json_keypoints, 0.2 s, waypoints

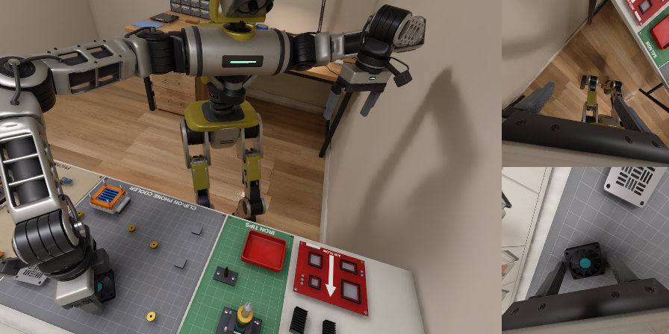R 500 -409 16, 0 0 -100, -99 -11 0, 76. L 319 231 260, 0 0 -100, -1 -100 0, 110. Base. Camera 741 -228 571, -64 31 -70, 32 94 13
{"right": {"points": [499.4, -408.9, 135.5, 547.3, -403.9, 15.6, 452.0, -414.1, 15.5]}, "left": {"points": [318.5, 231.2, 380.4, 318.0, 166.0, 260.5, 319.0, 296.0, 260.3]}, "base": [0.0, 0.0, 0.000]}

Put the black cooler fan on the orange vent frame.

{"right": {"points": [499.4, -409.0, 135.5, 534.3, -405.3, 15.6, 464.9, -412.7, 15.5]}, "base": [-0.1, 0.0, 0.000]}
